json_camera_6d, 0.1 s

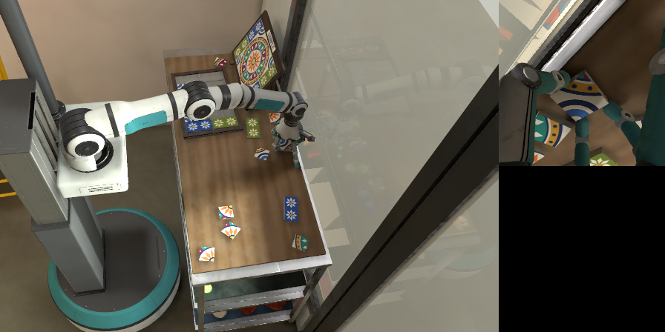R 147 -89 1888, -9 55 83, -100 -3 -8, 55, tips 0 -36 147, 112 -37 130, 21 29 147, -21 29 147, -112 -36 129. Base. Camera 1539, 9 -55 -83
{"arm": {"position": [0.147, -0.089, 1.888], "rotation": [0.020, 0.836, -0.548, -0.996, -0.030, -0.083], "gripper": 0.055, "thumb": [0.000, -0.036, 0.147], "index": [0.112, -0.037, 0.130], "middle": [0.021, 0.029, 0.147], "ring": [-0.021, 0.029, 0.147], "little": [-0.112, -0.036, 0.129]}, "base": [0.000, 0.000, 0.000]}

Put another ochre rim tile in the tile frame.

{"arm": {"position": [0.148, -0.089, 1.888], "rotation": [0.020, 0.837, -0.548, -0.996, -0.030, -0.082], "gripper": 0.039, "thumb": [0.000, -0.034, 0.145], "index": [0.109, -0.036, 0.132], "middle": [0.019, 0.027, 0.146], "ring": [-0.020, 0.027, 0.146], "little": [-0.108, -0.035, 0.133]}, "base": [0.000, 0.000, 0.000]}
